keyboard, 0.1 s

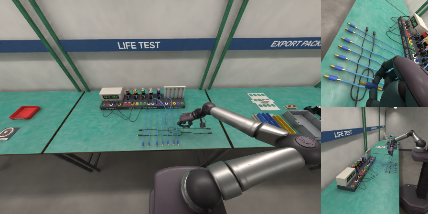R 166 676 420, -2 100 -4, -97 -1 24, 1, tips 18 34 106, 19 56 107, 7 45 62, -10 43 56, -22 42 51. Base. Camera 786, 0 74 67, 100 0 0

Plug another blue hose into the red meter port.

> a3 r2 w9 i2 e3 l1 x1 thumb 1 0 0
